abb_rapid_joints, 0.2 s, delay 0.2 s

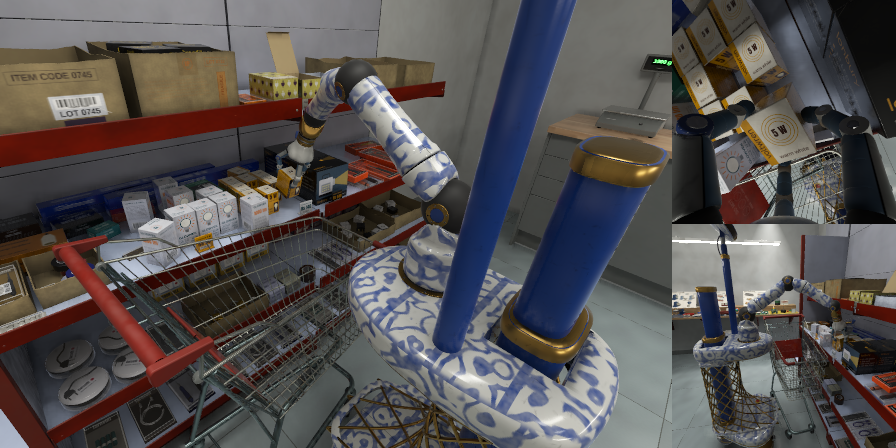R joints -3 49 -26 76 45 42 108, 707 -103 931, 39 9 -91, -78 -49 -38, 64, tips 0 -46 146, 26 15 146, -38 23 147. Torso joints 543. Base. Camera -211 607 1413, 60 -62 -50, -70 -71 5
MoveAbsJ [-2.5,49.3,-25.8,76.5,44.8,42.5,108.1], vmax, fine, tool0;
g_MoveTo 64.2;
Set_thumb [0.0,-45.7,146.5];
Set_index [26.3,15.3,145.8];
Set_middle [-37.9,22.8,146.6];
Set_torso [543.2];
Set_base [0.0,0.0,0.0];

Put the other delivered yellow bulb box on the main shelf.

MoveAbsJ [-1.8,54.8,-24.1,72.8,46.4,40.1,108.1], vmax, fine, tool0;
g_MoveTo 49.8;
Set_thumb [0.0,-33.8,144.5];
Set_index [17.5,11.4,142.5];
Set_middle [-23.5,9.5,142.6];
Set_base [0.1,-0.2,0.0];
